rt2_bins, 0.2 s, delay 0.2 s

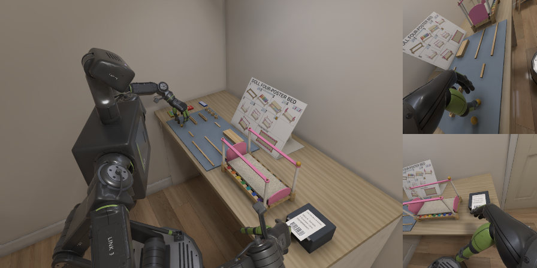R 446 -286 181, -25 71 -66, 97 18 -17, 96, tips 15 -12 123, 21 106 124, 4 106 125, -13 107 122, -28 104 102. L 224 572 57, 4 -3 -100, -88 47 -4, 24, tips 15 -27 124, 23 -66 125, 6 -66 125, -10 -40 66, -21 -39 60. Base. Camera 271 -718 839, 4 82 -57, 99 -10 -7

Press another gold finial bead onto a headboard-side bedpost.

0 128 128 128 128 128 128 0 128 128 128 128 128 128 128 128 128 128 128 128 128 128 128 128 128 128 128 128 128 191 128 128 128 128 128 128 128 128 128 128 128 128 128 128 128 128 128 128
